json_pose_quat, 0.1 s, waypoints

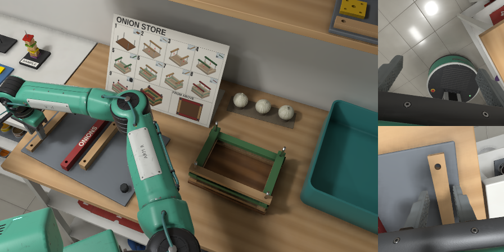R 708 -13 51, 0 -1 -100, 78 63 -1, 36. L 646 253 211, 0 0 -100, 0 -100 0, 110. Base. Camera -114 -180 1060, 52 -25 -81, -40 -91 2
{"right": {"position": [0.708, -0.013, 0.051], "rotation": [0.001, -0.432, -0.902, 0.004], "gripper": 0.036}, "left": {"position": [0.646, 0.253, 0.211], "rotation": [0.000, 1.000, 0.000, -0.001], "gripper": 0.110}, "base": [0.000, 0.000, 0.000]}

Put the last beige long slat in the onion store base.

{"right": {"position": [0.719, -0.026, 0.031]}, "left": {"rotation": [0.000, 1.000, 0.000, 0.000]}}
